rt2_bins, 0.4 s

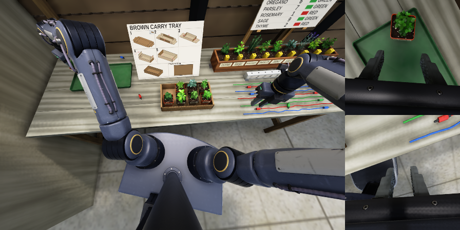R 359 -336 163, 0 0 -100, 0 -100 0, 26. L 464 673 145, 14 41 -90, 94 -33 0, 61. Base. Camera 29 10 643, 38 7 -92, 18 -98 0

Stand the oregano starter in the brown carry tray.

0 128 129 128 128 128 128 194 141 166 93 128 128 128 88 128 128 128
